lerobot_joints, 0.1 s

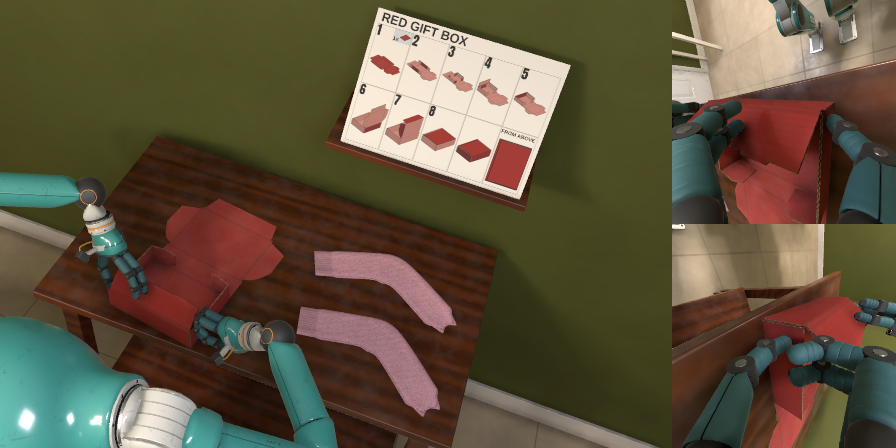R joints 31 61 -20 117 98 -55 -51, 411 -139 46, 10 80 -59, 9 59 80, 0, tips 0 0 146, 12 11 108, -12 12 108. L joints 89 58 -70 99 114 -69 -53, 434 62 77, -31 -47 -83, 19 82 -54, 91, tips 0 55 146, 12 -53 147, -12 -53 146. Torso joints 416. Base. Camera -387 -546 1455, 66 12 -74, 32 -94 13
{"right_j1.pos": 30.7, "right_j2.pos": 61.5, "right_j3.pos": -20.2, "right_j4.pos": 117.2, "right_j5.pos": 98.1, "right_j6.pos": -55.1, "right_j7.pos": -51.2, "right_grip.pos": 0, "right_thumb_x.pos": 0.0, "right_thumb_y.pos": -0.2, "right_thumb_z.pos": 145.8, "right_index_x.pos": 11.5, "right_index_y.pos": 11.3, "right_index_z.pos": 107.9, "right_middle_x.pos": -11.5, "right_middle_y.pos": 11.5, "right_middle_z.pos": 107.9, "left_j1.pos": 88.7, "left_j2.pos": 57.6, "left_j3.pos": -70.3, "left_j4.pos": 99.3, "left_j5.pos": 113.8, "left_j6.pos": -69.1, "left_j7.pos": -53.2, "left_grip.pos": 72, "left_thumb_x.pos": 0.0, "left_thumb_y.pos": 55.2, "left_thumb_z.pos": 145.6, "left_index_x.pos": 11.5, "left_index_y.pos": -53.0, "left_index_z.pos": 146.8, "left_middle_x.pos": -11.5, "left_middle_y.pos": -52.8, "left_middle_z.pos": 146.5, "t1.pos": 416.5, "forward.pos": 0.0, "left.pos": 0.0, "turn_left.pos": 0.0}

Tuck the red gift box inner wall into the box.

{"right_j1.pos": 30.9, "right_j2.pos": 61.1, "right_j3.pos": -20.6, "right_j4.pos": 117.3, "right_j5.pos": 98.0, "right_j6.pos": -54.9, "right_j7.pos": -51.1, "right_grip.pos": 0, "right_thumb_x.pos": 0.0, "right_thumb_y.pos": 2.5, "right_thumb_z.pos": 144.9, "right_index_x.pos": 11.5, "right_index_y.pos": 12.0, "right_index_z.pos": 108.1, "right_middle_x.pos": -11.5, "right_middle_y.pos": 12.2, "right_middle_z.pos": 108.1, "left_j1.pos": 89.5, "left_j2.pos": 55.3, "left_j3.pos": -70.9, "left_j4.pos": 95.9, "left_j5.pos": 115.6, "left_j6.pos": -71.4, "left_j7.pos": -51.9, "left_grip.pos": 60, "left_thumb_x.pos": 0.0, "left_thumb_y.pos": 42.5, "left_thumb_z.pos": 145.6, "left_index_x.pos": 11.5, "left_index_y.pos": -53.4, "left_index_z.pos": 146.8, "left_middle_x.pos": -11.5, "left_middle_y.pos": -52.7, "left_middle_z.pos": 147.1, "t1.pos": 416.4, "forward.pos": 0.1, "left.pos": 0.0, "turn_left.pos": 0.0}
